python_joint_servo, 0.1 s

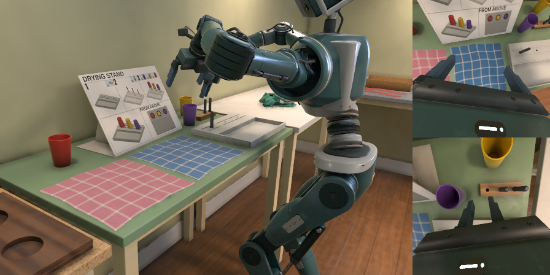R joints 110 28 -123 82 -82 56 41, 603 -159 130, 33 6 -94, 17 -99 0, 32. L joints 151 81 -130 135 -90 69 35, 401 268 263, 55 -20 -81, -34 -94 -1, 110. Torso joints 355. Base. Camera -258 1165 436, 51 -80 -31, -84 -54 3
right.servo_j([1.921, 0.485, -2.141, 1.423, -1.423, 0.972, 0.718])
right.gripper.move(0.032)
left.servo_j([2.633, 1.414, -2.264, 2.362, -1.563, 1.200, 0.608])
left.gripper.move(0.110)
torso.move(0.355)
base.move(0.000, 0.000, 0.000)

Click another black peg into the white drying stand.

right.servo_j([1.890, 0.520, -2.124, 1.308, -1.382, 0.988, 0.565])
left.servo_j([2.634, 1.413, -2.263, 2.361, -1.561, 1.201, 0.608])
